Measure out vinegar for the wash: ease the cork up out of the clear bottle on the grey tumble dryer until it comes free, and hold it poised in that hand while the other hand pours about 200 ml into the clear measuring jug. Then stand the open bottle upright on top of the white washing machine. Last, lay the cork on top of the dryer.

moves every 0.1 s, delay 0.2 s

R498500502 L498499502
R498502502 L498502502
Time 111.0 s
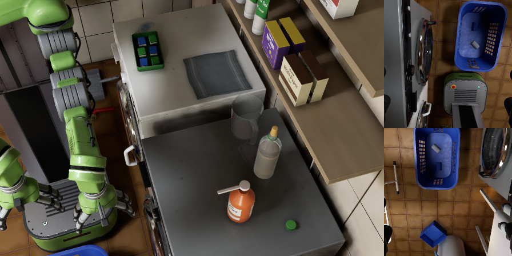C554 R398763375500600500594500533126t518426647i518574647m482574647r482426647e350726431 L442779380500600500406500467126t518574647i518426647m482426647r482574647e417740450

R497509502e501511498 L498509502e501510498
R497518502e500520498 L499517502e501519498
R498525502e500526498 L499525502e501525498
R498527501e500528498 L499527501e501527498
R498525502e500527498 L498525502e500526498
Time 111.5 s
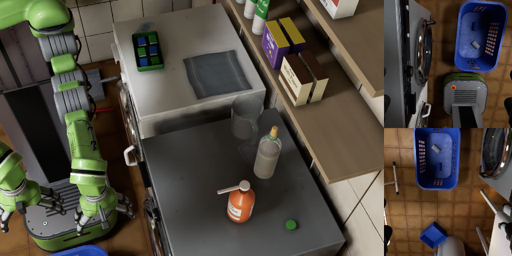C554 R398770375500600500594500533126t518426647i518574647m482574647r482426647e350732431 L442786380500600500406500467126t518574647i518426647m482426647r482574647e417747450

R498522502e500524498 L498522502e500524498
R498518503e501519498 L498517502e501520498
R497511503e500513499 L498510502e501513497
Le501504498
Re500502498 Le501501498
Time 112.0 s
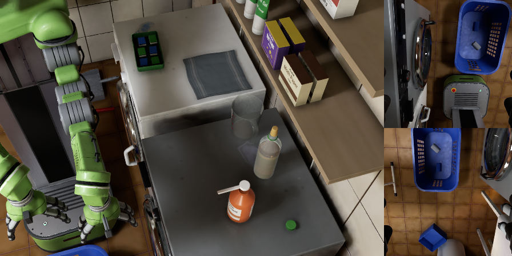C554 R398780375500600500594500533126t518426647i518574647m482574647r482426647e350742431 L442796380500600500406500467126t518574647i518426647m482426647r482574647e417757450

hold
hold
R498500501 L499500503t500499500i500501500m500501500r500499500
Rt500506500i500494500m500494500r500506500 L501500505499496499500t500494500i500506500m500506500r500494500
Rt500512500i500489500m500489500r500511500 L504500509499491498500t500488500i500512500m500512500r500488500
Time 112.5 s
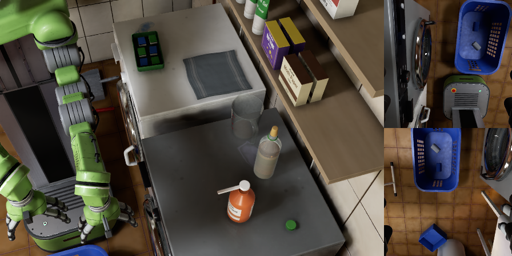C554 R398781375500600500594500533126t518426647i518574647m482574647r482426647e350743431 L442797380500600500406500467126t518574647i518426647m482426647r482574647e417758450

Rt500511500i500489500m500489500r500511500 L511499518497484495500t500489500i500512500m500512500r500488500
Rt500509499i500489499m500489499r500511499 L519500528496476492500i500503500m500503500r500497500
Rt500506500i500489500m500489500r500511500 L525501537494467490500t500496502i500508502m500508502r500491502
Rt500505500i500489500m500489500r500511500 L530501542492461489500t500505500i500502500m500502500r500498500
Rt500505500i500488500m500488500r500512500 L532502544489457489500t500500499i500503499m500503499
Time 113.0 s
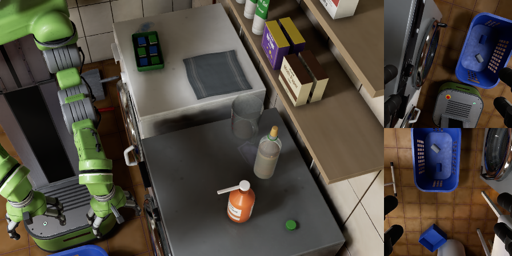C554 R398781375500600500594500533100t518441647i518557647m482557647r482443647e350743431 L450797390511599495423505437107t518561647i518438647m482438647r482562647e417767459

Rt500507500i500489500m500489500r500511500 L532502544488455489500t500498499r500501499e498527532
Rt500508500i500489500m500489500r500511500 L532502544486454490500t500492501i500508501m500508501r500491501
Rt500509500i500488500m500488500r500512500 L532502543484455490500t500483501i500523501m500523501r500475500
R499500503499496499500t500509500i500488500m500488500r500512500 L532503542483455490500t500500499i500498500m500498500r500502500
R502499506498490499500t500509500i500489500m500489500r500511500 L532502541481456490500r500509499
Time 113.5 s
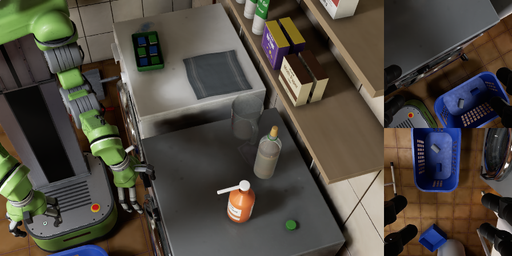C554 R398781375500600500594500533072t518452647i518540647m482540647r482460647e350743431 L468798412535593489491492401089t518554648i518449648m482449648r482550648e416784475

R509498512497482498500t500508500i500495500m500495500r500505500 L533502540479456490500
R515497519495475496500t500511500i500496500m500496500r500504500 L533503538478457490500t500503500
R520497525492466495500t500501500 L533504535477458490500
R523496527490460496500t500506499i500487497m500487497r500513497e502510512 L532504533475459490500e506532508
R525495528489456497500t500503500i500499500m500499500r500501500 L531504530473461489500
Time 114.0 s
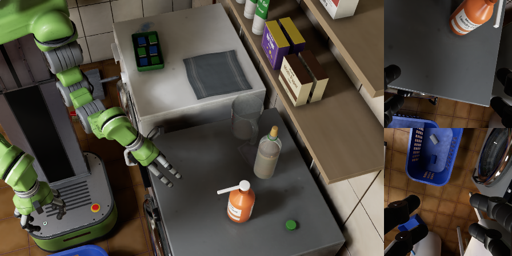C554 R404780382506600494576500565049t518465647i518530647m482530647r482470647e350747437 L485799432558581492555454431102t518559647i518441647m482441647r482558647e418802482

R525495529487455498500t500505500 L531504527472462488500
R525495529486455499500t500502500i500501500m500501500r500499500 L531504524471463488500
R525496528486456500500t500503500i500502500m500502500r500498500 L531504523470463488500
R525496527485456500500t500502500 L531505520468465487500
R524496528483456501500 L531505517467466486500
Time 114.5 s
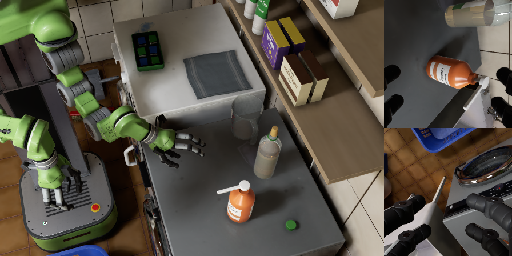C554 R419777396519596481507518598041t518469646i518527646m482527646r482473646e352754449 L503802446576565501565424507102t518559647i518441647m482441647r482558647e422817486

R524495528482457502500 L531505515466467485500
R525495528481457503500 L530505513465468484500
R525495528480458504500e514528512 L530506511465470483500e503507500
R525496528478459504500 L531506509465472482500
R525497528477459505500 L531506507467474481500
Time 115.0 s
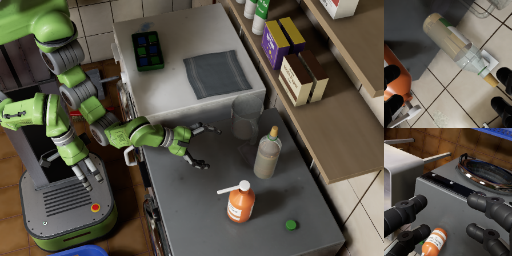C554 R431775408533590472443542571041t518471647i518528646m482528646r482472646e353759457 L518804453586549513525436573102t518559647i518441647m482441647r482559647e425825486

R525495527476460505500 L531506507470476481500
R525495527475461506500 L531506507474479482500
R524496528474462506500 L530506507479482483500
R525496528473462507500 L527505507485486485500
R525496528472463507500 L523504506490489488500
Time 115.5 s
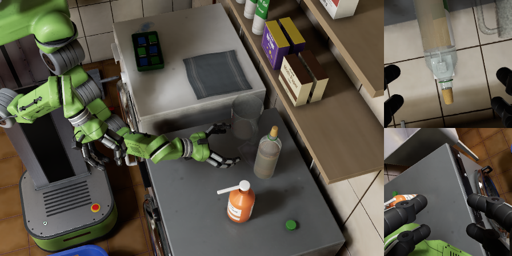C554 R447773424549579464413548487041t518471647i518528646m482528646r482472646e357769468 L537807458590529532471486595102t518559647i518441647m482441647r482558647e431825484

R525495528472465507500 L515502504495493492500
R524496528472468506500 L507501503498496496500
R524495527474473503500 L501500502499499498500
R524496527477477501500e502506513
R521496524483483499500
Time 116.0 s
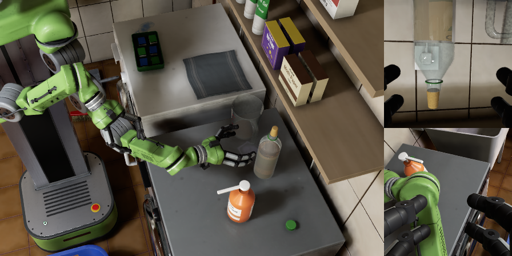C554 R460771436562568461434518427041t518471647i518528646m482528646r482472646e359772474 L545809460589521541459500591102t518559647i518441647m482441647r482558647e435823483

R518497521488488498500
R512498514493494498500
R506498507497497498500
hold
R498499501
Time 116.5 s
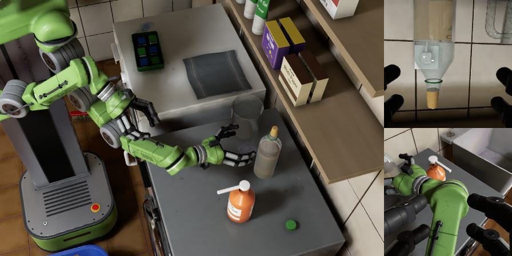C554 R470769446572558461453499412041t518471647i518528646m482528646r482472646e360774480 L545809460589521540459500591102t518559647i518441647m482441647r482558647e435823483

hold
hold
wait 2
R498499501 L498498501
R497499501
hold
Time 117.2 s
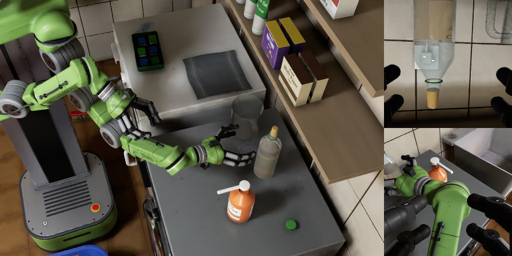C554 R470769447572558462454500411041t518471647i518528646m482528646r482472646e360775480 L545809460589521540459500591102t518559647i518441647m482441647r482558647e435823483

hold
R498499501
hold
L500500501t500498500
L502501501t500492501i500509501m500509501r500491501
L509506501t500497500i500501500m500501500r500499500
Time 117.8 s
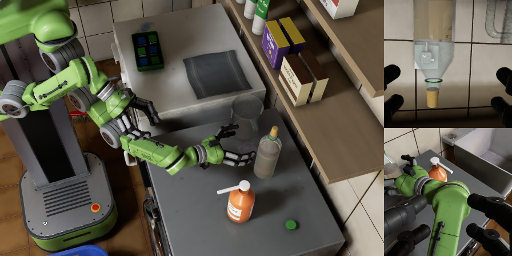C554 R470769447572558462454500411041t518471647i518528646m482528646r482472646e360775480 L545809460589521540459500591102t518559647i518441647m482441647r482558647e435823483

L517511501t500496500i500506500m500506500r500495500
L523516502t500488500i500518500m500518500r500483500
R499499501 L525519502t500501500i500502500m500502500r500498500
L524520502i500495499m500495499r500505499
L521519503t500508499
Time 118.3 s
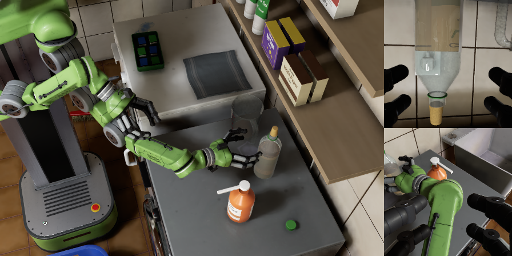C554 R470769447572558462454500411041t518471647i518528646m482528646r482472646e360775480 L553815460589521541458500591078t518548647i518454647m482454647r482546648e438821483

L518518504i500494499
L516518505
L514517505
L512517505
L511517505t500491500i500505500m500506500r500495500
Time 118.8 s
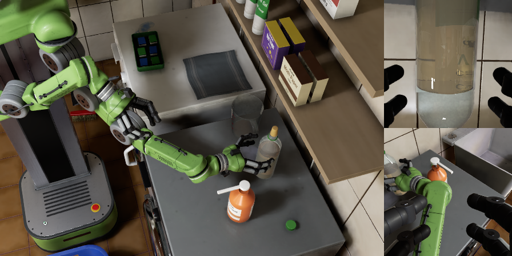C554 R470769447572558462454500411041t518471647i518528646m482528646r482472646e360775480 L564825462589521541458500591095t518556646i518445647m482445646r482555647e445816482

L511516505
L508512505t500493500i500505500r500495500
L504507503t500499500i500505500m500506500r500495500
L501503502t500501500i500505500m500506500r500495500
Li500505500m500506500r500495500
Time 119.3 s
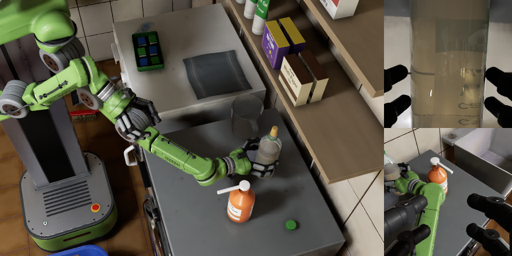C554 R470769447572558462454500411041t518471647i518528646m482528646r482472646e360775480 L570834464589521540459500591081t518547647i518450646m482451646r482550646e450811482

Lt500498500i500505500m500505500r500495500
Lt500497500i500505500m500505500r500495500
Lt500496500i500505500m500501500r500495500
Lt500496500i500500501r500499500
Lt500496500i500499500
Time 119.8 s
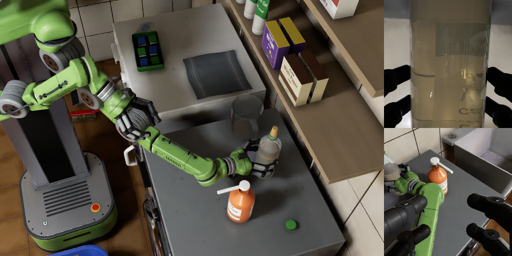C554 R470769447572558462454500411041t518471647i518528646m482528646r482472646e360775480 L570834464589521540459500591074t518546647i518456646m482457646r482544646e450811482

Lt500495500i500508500m500508500r500492500
Lt500486499i500524496m500523497r500478497
Lt500477496i500537491m500536491r500465492
Lt500475495i500538490m500538490r500463490
Lt500475495m500536491
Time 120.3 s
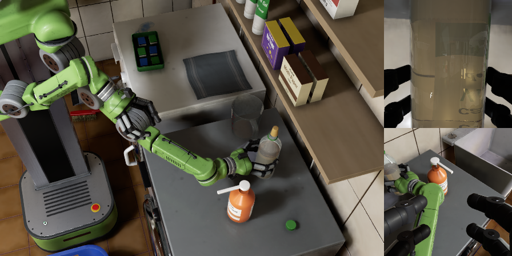C554 R470769447572558462454500411041t518471647i518528646m482528646r482472646e360775480 L570834464589521540459500591068t518543647i518459646m482460646r482541647e450811482

Lm500535491
L498496501
L497493501
L496487500
L489483498500503499500
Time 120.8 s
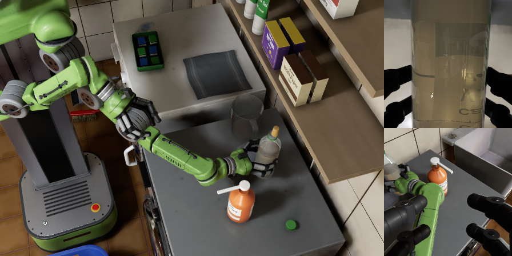C554 R470769447572558462454500411041t518471647i518528646m482528646r482472646e360775480 L570834464589521540459500591066t518542646i518460646m482461646r482540646e450811482

L477481495500507499500
L462487494500511500500
L454486492500513499500
L450489491500515499500
L448492489500516499500
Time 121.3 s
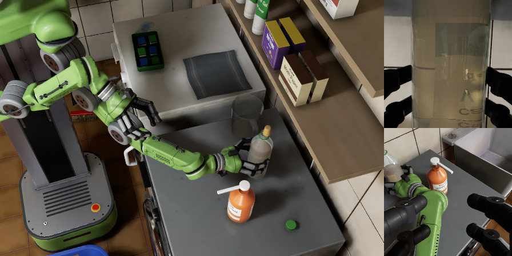C554 R470769447572558462454500411041t518471647i518528646m482528646r482472646e360775480 L557829461594522527472500596066t519542646i518460646m482461646r482540646e436826489

R499500500 L448494488500517499500
R500501500 L448496486500517499500
R503502498 L448496485500516499500
R507505496 L448498483500516499500
R511509494 L449498482500516499500
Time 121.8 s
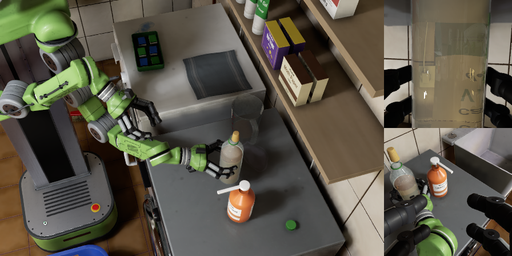C554 R471770447572558462454500411041t518471647i518528646m482528646r482472646e360775480 L534827454598522501499500600066t519542646i518460646m482461646r482540646e419838499

R514512493 L450500480500516499500
R516512492 L450500479500516499500
R517512491 L451501478500516500500
R516512491e507498496 L455501480500515500500e481507518
R516512492e510496495 L461501483499513500500
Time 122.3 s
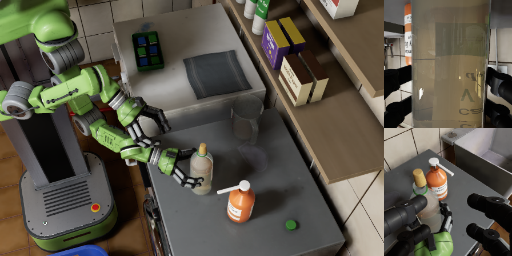C554 R478775443572558462454500411041t518471647i518528646m482528646r482472646e364774478 L508828443594521474527500596066t519542646i518460646m482461646r482540646e402844511

R515511493e511496495 L471500487499510499500
R514509493 L483499492500506499500
R510508495 L492499497500503500500
R505504497
Re504504499 Le501499499
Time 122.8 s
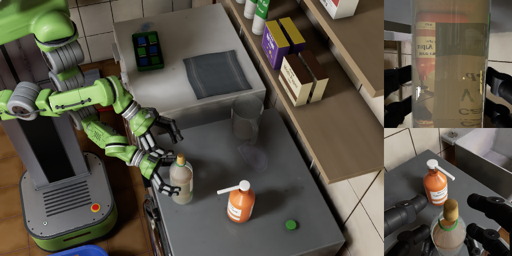C554 R487782438572558462454500411041t518471647i518528646m482528646r482472646e370772476 L493829435588521458543499590066t519542646i518460646m482461646r482540646e394845518

R498499501
hold
hold
hold
hold
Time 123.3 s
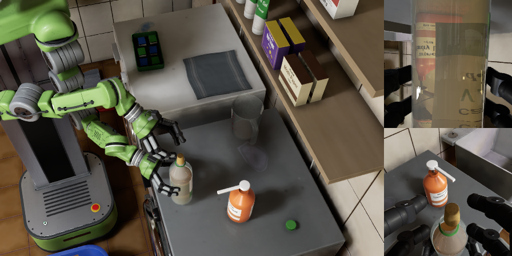C554 R489782438572558462454500411041t518471647i518528646m482528646r482472646e371773475 L493829435588521458543500590066t519542646i518460646m482461646r482540646e394845519

R499500500
R501502498
R504505496
R507507494
R508508493
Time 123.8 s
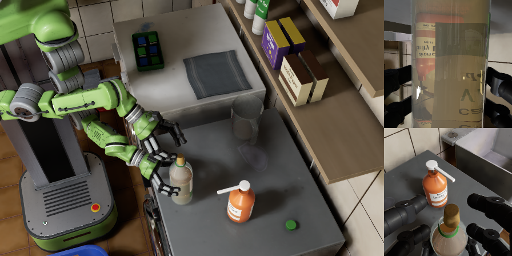C554 R490783437572558462454500411041t518471647i518528646m482528646r482472646e372772475 L493829435588521458543500590066t519542646i518460646m482461646r482540646e394845519

R508507493t500503500i500498500m500498500r500502500
R505505495t500505500i500496500m500496500r500504500
R502502498t500505500i500496500m500496500r500504500
R499500500t500505500i500496500m500496500r500504500
Rt500505500i500496500m500496500r500504500
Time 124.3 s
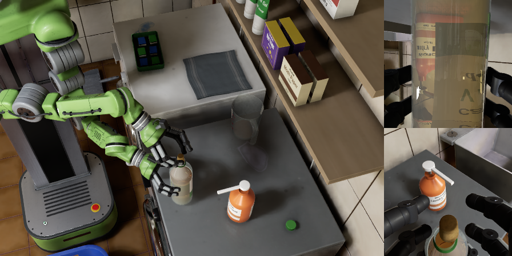C554 R494788433572558462454500411035t518474647i518526646m482526646r482474646e375770473 L493830435588521458543500590066t519542646i518460646m482461646r482540646e394845519

Rt500505500i500496500m500496500r500504500
R498499501t500505500i500496500m500496500r500504500
Rt500505500i500496500m500496500r500504500
Rt500505500i500496500m500496500r500504500
Rt500505500i500496500m500496500r500504500
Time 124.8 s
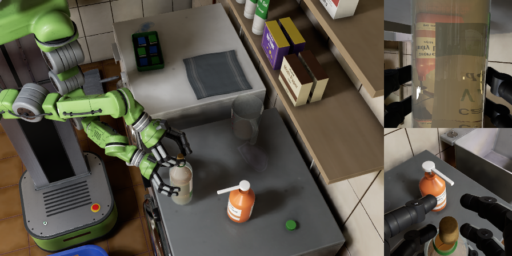C554 R495788433572558462454500411022t518482647i518520646m482520646r482480646e375770473 L493829435588521458543500590066t519542646i518460646m482461646r482540646e394845519

Rt500505500i500496500m500496500r500504500
Rt500505500i500496500m500501500r500499500
Rt500505500i500496500m500501500r500499500
Rt500505500i500496500
Rt500505500i500496500
